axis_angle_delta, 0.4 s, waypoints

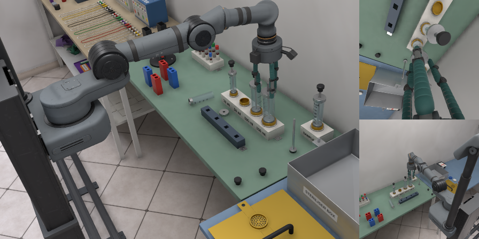R 740 -75 197, 2 -1 -100, 31 95 0, 52. Base. Camera -50 -1085 1069, 31 73 -60, 87 -48 -13

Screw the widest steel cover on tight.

position: 0.3 0.0 -0.2; rotation: 0.07 -0.71 0.70 0.7; gripper: 6.3
base: 0.0 0.0 0.0
